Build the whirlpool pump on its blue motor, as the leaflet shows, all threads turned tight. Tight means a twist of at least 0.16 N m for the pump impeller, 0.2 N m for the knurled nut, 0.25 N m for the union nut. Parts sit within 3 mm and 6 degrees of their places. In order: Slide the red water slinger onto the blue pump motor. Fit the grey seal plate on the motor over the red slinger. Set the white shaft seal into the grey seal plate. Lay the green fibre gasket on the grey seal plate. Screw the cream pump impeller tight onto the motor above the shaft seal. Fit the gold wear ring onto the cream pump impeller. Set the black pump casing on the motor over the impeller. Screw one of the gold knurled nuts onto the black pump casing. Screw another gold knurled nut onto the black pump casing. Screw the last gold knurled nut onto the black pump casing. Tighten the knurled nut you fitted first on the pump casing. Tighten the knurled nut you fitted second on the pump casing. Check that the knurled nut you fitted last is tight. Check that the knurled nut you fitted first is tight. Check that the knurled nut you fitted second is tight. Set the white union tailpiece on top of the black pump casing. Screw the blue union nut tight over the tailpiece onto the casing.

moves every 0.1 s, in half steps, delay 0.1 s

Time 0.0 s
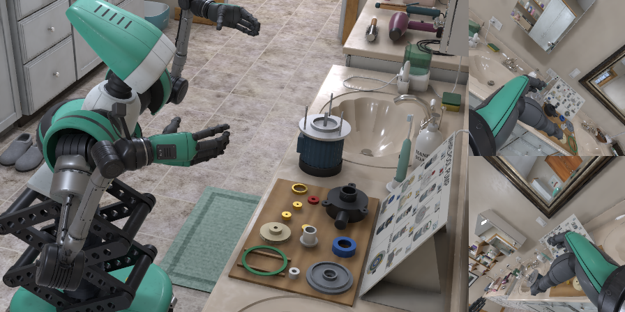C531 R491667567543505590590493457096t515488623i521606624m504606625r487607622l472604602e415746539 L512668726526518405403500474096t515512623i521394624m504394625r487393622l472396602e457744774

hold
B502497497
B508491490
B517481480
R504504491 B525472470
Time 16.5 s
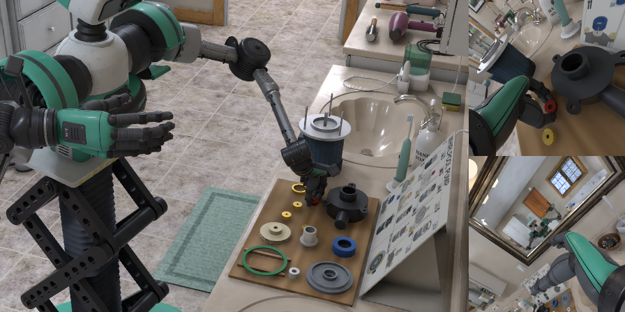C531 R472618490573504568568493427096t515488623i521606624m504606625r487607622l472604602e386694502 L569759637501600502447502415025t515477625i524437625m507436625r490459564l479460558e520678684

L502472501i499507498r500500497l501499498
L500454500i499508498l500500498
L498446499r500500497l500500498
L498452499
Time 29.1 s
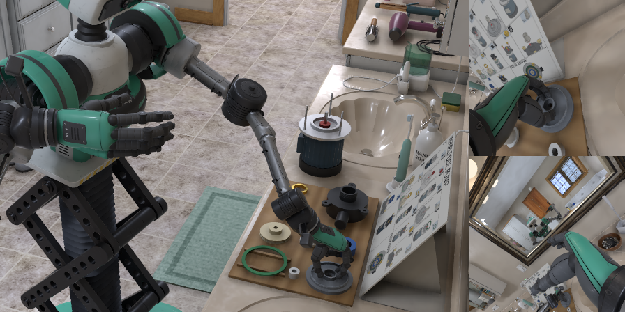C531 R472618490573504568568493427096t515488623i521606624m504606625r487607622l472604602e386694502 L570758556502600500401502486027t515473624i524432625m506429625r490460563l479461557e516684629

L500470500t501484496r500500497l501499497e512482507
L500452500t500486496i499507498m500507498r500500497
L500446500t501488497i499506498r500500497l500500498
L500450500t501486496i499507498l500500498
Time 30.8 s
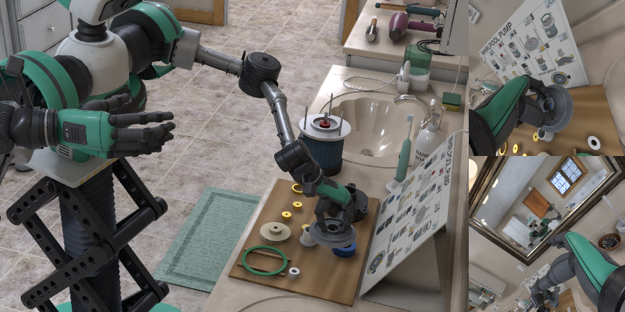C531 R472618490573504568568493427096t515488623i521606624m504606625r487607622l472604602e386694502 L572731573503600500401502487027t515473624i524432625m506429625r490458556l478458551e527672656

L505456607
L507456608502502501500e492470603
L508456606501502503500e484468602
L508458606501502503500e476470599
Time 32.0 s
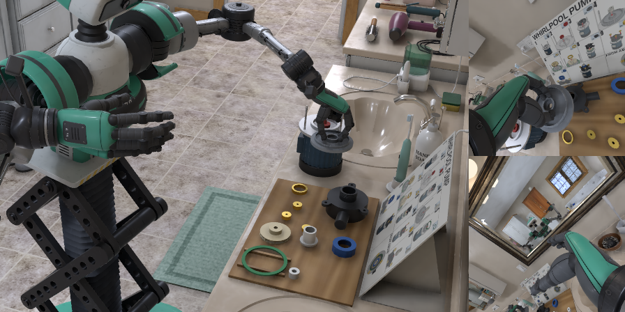C531 R472618490573504568568493427096t515488623i521606624m504606625r487607622l472604602e386694502 L576706635501600501400501491027t515473624i524432625m506429625r490458556l478458551e509658708

L506470610500502500500
L508476611500502500500
L507484612
L507490612501502503500
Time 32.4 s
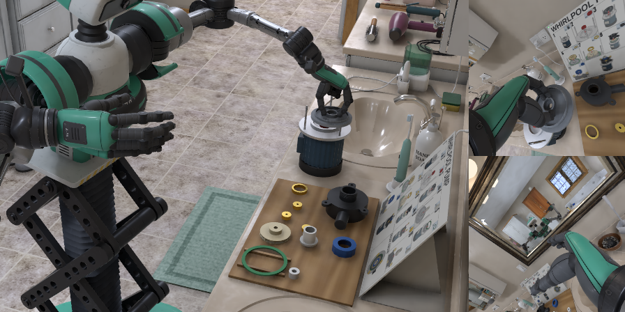C531 R472618490573504568568493427096t515488623i521606624m504606625r487607622l472604602e386694502 L577699658501600501400502493027t515473624i524432625m506429625r490458556l478458551e495654720

L507498612e441496531
L508506611500502500500e443498525
L507522593
L504546561
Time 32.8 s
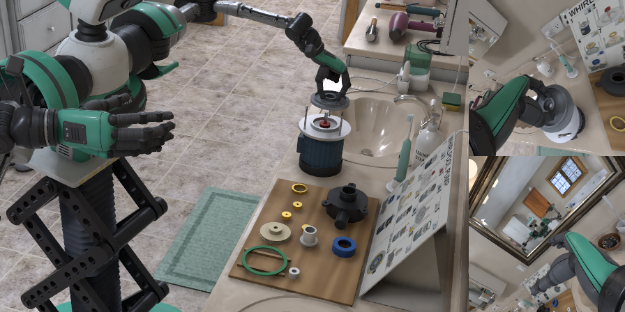C531 R472618490573504568568493427096t515488623i521606624m504606625r487607622l472604602e386694502 L579699683501600501400501494027t515473624i524432625m506429625r490458556l478458551e481652727

L501554529
L500548509
L499530502
hold
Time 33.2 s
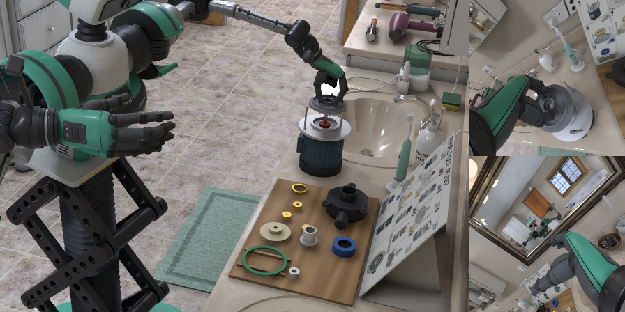C531 R472618490573504568568493427096t515488623i521606624m504606625r487607622l472604602e386694502 L579708689501600502400501494027t515473624i524432625m506429625r490458556l478458551e480652728

hold
hold
L499504497501502498500
L497510497
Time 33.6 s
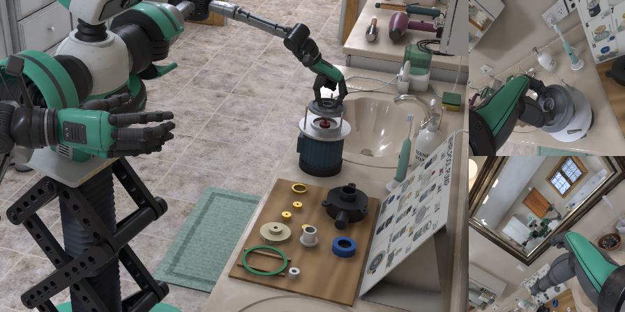C531 R472618490573504568568493427096t515488623i521606624m504606625r487607622l472604602e386694502 L579710689501600502400501494027t515473624i524432625m506429625r490458556l478458551e480652728

L496516498501500498500
L497518501
L498524499
L499528497
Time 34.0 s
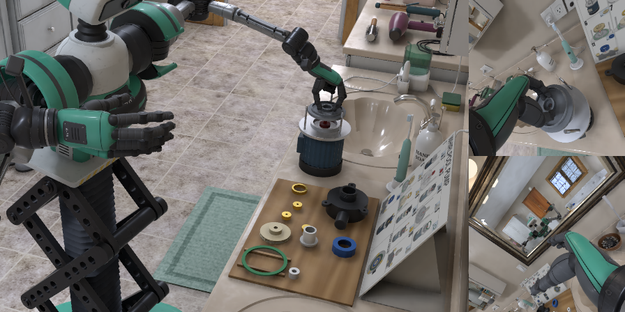C531 R472618490573504568568493427096t515488623i521606624m504606625r487607622l472604602e386694502 L579713689502600502400502494027t515473624i524432625m506429625r490458556l478458551e480652728

L500530500t501483495r499499500
L499528502
L499522502
L500516500
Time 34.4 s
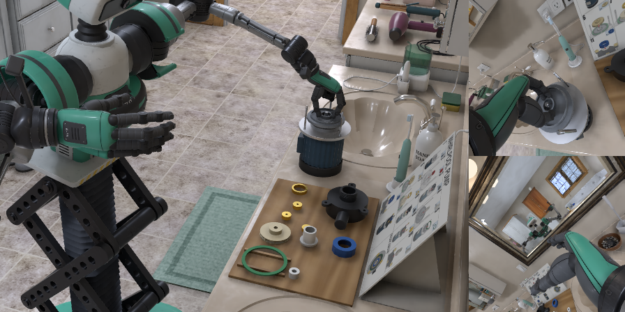C531 R472618490573504568568493427096t515488623i521606624m504606625r487607622l472604602e386694502 L579719689502600502400502494027t514473624i524432625m506429625r490457556l478458551e481652727

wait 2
L498500499
hold
Lt501487497i499506499m500506498
Lt500496499i500502499m500502499
Lt500501500i500499500m500499500
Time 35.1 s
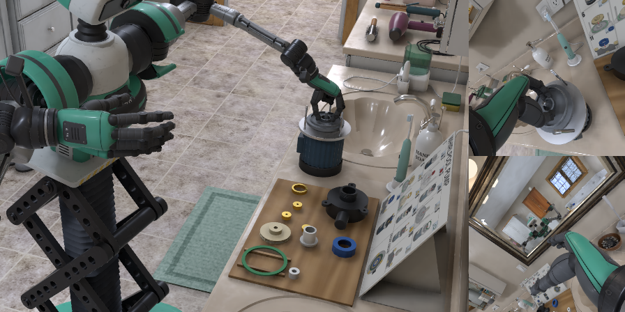C531 R472618490573504568568493427096t515488623i521606624m504606625r487607622l472604602e386694502 L579721689502600502400502494029t514473624i524431625m506428625r489457556l478458551e481652727

Lt500501500i500499500m500499500
Lt500502500i500498500m500498500
Lt500502500i500498500m500498500
Lt500505500i500496500m500496500
Lm500498500
Lt501505500i500499500m500499500
Lm500501500
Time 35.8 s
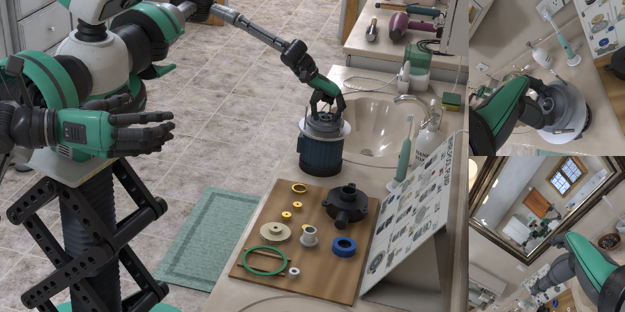C531 R472618490573504568568493427096t515488623i521606624m504606625r487607622l472604602e386694502 L579721689502600502400502494038t513478624i524426625m506424626r489457556l478458551e481652727

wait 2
L500488500
L500472500
L502452501r500501502l500501502
L502440501i500499500r501503504l500501503
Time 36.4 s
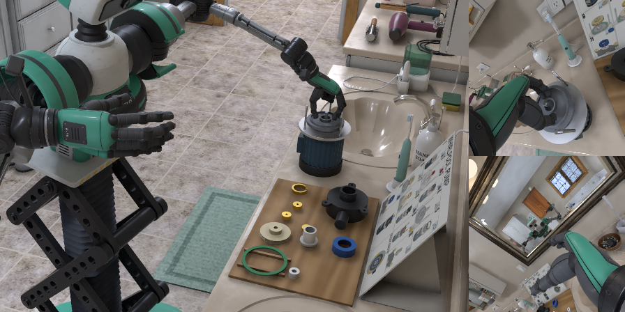C531 R472618490573504568568493427096t515488623i521606624m504606625r487607622l472604602e386694502 L579718689502600502400502494040t514481624i524427625m506425626r489457556l478458551e480651727

L500428500r500502506l501502506
L501426498r500501503l500500504e492504503
L500436500r500500502l500500502
L500456500r500500502l500500502
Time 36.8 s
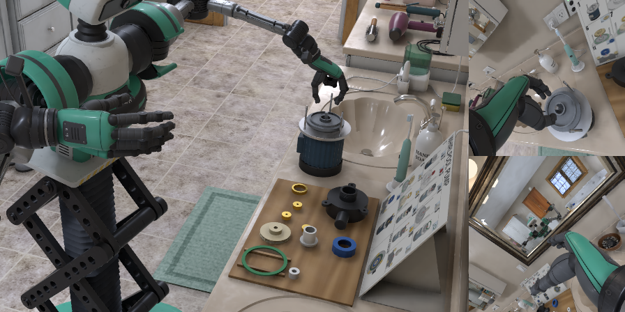C531 R472618490573504568568493427096t515488623i521606624m504606625r487607622l472604602e386694502 L579704689503600502400503494040t514481624i524426625m506425626r490460562l478460556e479652728

L500478500
Lr500500502
Lr500500502l501500501
Lr500500502l501500501
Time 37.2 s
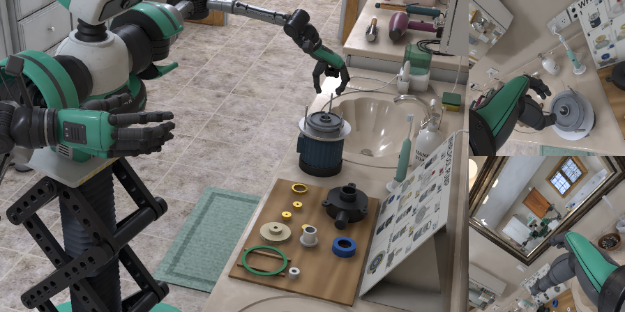C531 R472618490573504568568493427096t515488623i521606624m504606625r487607622l472604602e386694502 L579699689502600502400502495040t514481624i524426625m506425626r490460564l478460558e479651728

Lr500500502
Ll500501501
Lt501501501i500498501m500501499
Lt500507502i498490502m499510495
Lt501518501i496481501m498523480
Lt500526499i493475498m499529461
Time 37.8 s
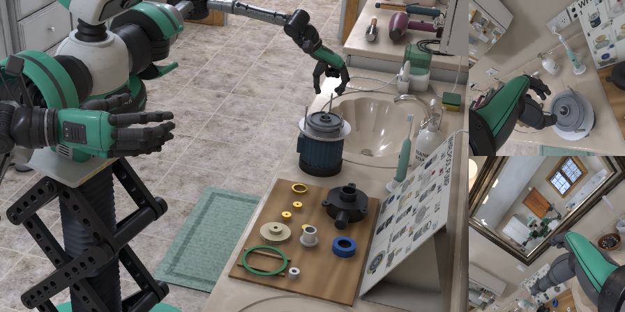C531 R472618490573504568568493427096t515488623i521606624m504606625r487607622l472604602e386694502 L579700689502600502400502494047t515488626i522416627m505437618r490460566l478461559e479651728

Lt500524497i494481497m501520457
Li495487497m501507472
hold
Lm500500496
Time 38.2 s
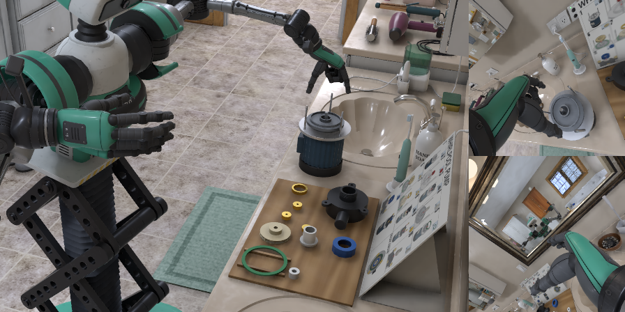C531 R472618490573504568568493427096t515488623i521606624m504606625r487607622l472604602e386694502 L579700689502600502400502495070t515511623i516395624m506456577r490460566l478461559e479651728

hold
L498500490500498500500t500489502i500505502
L491500470496494498500t500483502i500511502
L486502442494488499500t500484501i500511501
L480504417492482499500t500489500i500511500
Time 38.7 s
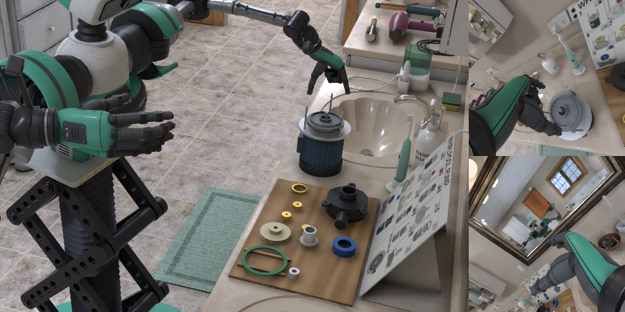C531 R472618490573504568568493427096t515488623i521606624m504606625r487607622l472604602e386694502 L578700685503600501400503492055t515500625i515402626m506456574r490460566l478461559e480651727

L476508400490478498500t500490500i500511500
L474512395488476497500t500487500i500513500
L475518393486476496500t500487500i500512500
L474524395487478494500i500512500
